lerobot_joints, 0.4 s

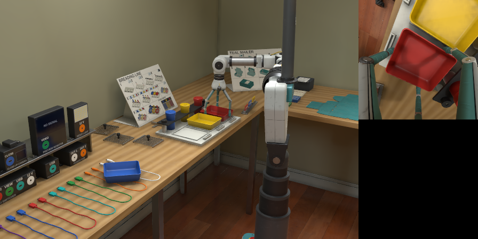R joints 97 93 -97 99 -91 87 -158, 399 -527 903, 1 -1 -100, 96 -27 1, 146, tips 0 -78 200, 70 40 199, -68 40 200. Torso joints 330. Base. Camera -109 1902 1794, 27 -89 -35, -96 -29 0
{"j1.pos": 97.3, "j2.pos": 93.3, "j3.pos": -97.0, "j4.pos": 99.2, "j5.pos": -91.5, "j6.pos": 87.0, "j7.pos": -158.3, "grip.pos": 83, "thumb_x.pos": 0.0, "thumb_y.pos": -78.1, "thumb_z.pos": 200.2, "index_x.pos": 70.0, "index_y.pos": 40.4, "index_z.pos": 199.4, "middle_x.pos": -68.1, "middle_y.pos": 39.9, "middle_z.pos": 199.7, "t1.pos": 330.1, "forward.pos": 0.0, "left.pos": 0.0, "turn_left.pos": 0.0}

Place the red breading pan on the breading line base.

{"j1.pos": 96.9, "j2.pos": 93.4, "j3.pos": -97.2, "j4.pos": 99.2, "j5.pos": -91.6, "j6.pos": 86.3, "j7.pos": -158.3, "grip.pos": 85, "thumb_x.pos": 0.0, "thumb_y.pos": -79.3, "thumb_z.pos": 200.1, "index_x.pos": 71.2, "index_y.pos": 42.0, "index_z.pos": 199.4, "middle_x.pos": -69.8, "middle_y.pos": 41.2, "middle_z.pos": 199.6, "t1.pos": 330.1, "forward.pos": 0.1, "left.pos": 0.1, "turn_left.pos": 0.0}
